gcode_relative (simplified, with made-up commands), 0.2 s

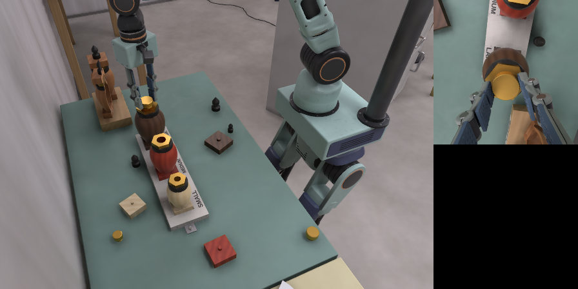R 513 -142 1093, 0 1 -100, 91 41 0, 39. Base. Camera 633 652 1673, -28 -65 -70, -92 40 0

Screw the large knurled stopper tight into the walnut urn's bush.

G91 G1 X0.3 Y0.9 Z-0.1 A0.0 B-0.1 C-23.9 S34.4
